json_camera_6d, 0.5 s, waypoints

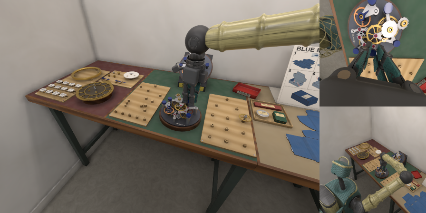R 128 -32 604, 1 79 61, 60 -49 63, 16. Base. Camera 451, 0 -79 -61
{"arm": {"position": [0.128, -0.032, 0.604], "rotation": [-0.803, -0.356, 0.478, 0.596, -0.492, 0.634], "gripper": 0.016}, "base": [0.000, 0.000, 0.000]}

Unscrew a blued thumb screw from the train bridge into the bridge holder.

{"arm": {"position": [-0.056, -0.012, 0.603], "rotation": [-0.923, -0.227, 0.312, 0.386, -0.562, 0.732], "gripper": 0.011}, "base": [0.000, 0.000, 0.000]}
